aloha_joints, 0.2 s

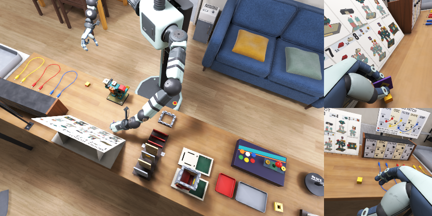R joints 153 62 4 128 6 4 -30, 449 -217 200, -1 58 -82, 100 0 -1, 64, tips 12 1 105, 20 77 105, 5 78 105, -8 34 55. L joints 87 51 50 67 0 -24 -44, 595 295 54, -6 -56 -83, -100 9 1, 4, tips 13 -29 104, 20 -44 105, 5 -47 105, -8 -34 56. Torso joints 769. Base. Camera 662 779 1154, -31 -33 -89, -80 59 6
[1.520, 0.893, 0.877, 1.176, -0.007, -0.413, -0.776, 0.04, 0.013, -0.029, 0.104, 0.020, -0.044, 0.105, 0.005, -0.047, 0.105, -0.008, -0.034, 0.056, 2.664, 1.077, 0.063, 2.236, 0.106, 0.074, -0.530, 0.79, 0.012, 0.001, 0.105, 0.020, 0.077, 0.105, 0.005, 0.078, 0.105, -0.008, 0.034, 0.055, 0.769, 0.000, 0.000, 0.000]

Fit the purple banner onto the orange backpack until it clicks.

[1.520, 0.893, 0.877, 1.177, -0.007, -0.413, -0.776, 0.01, 0.013, -0.033, 0.104, 0.020, -0.042, 0.105, 0.005, -0.042, 0.105, -0.008, -0.034, 0.056, 2.665, 1.077, 0.063, 2.237, 0.106, 0.075, -0.530, 0.79, 0.013, 0.001, 0.105, 0.020, 0.077, 0.105, 0.005, 0.078, 0.106, -0.009, 0.034, 0.055, 0.769, 0.000, 0.000, 0.000]
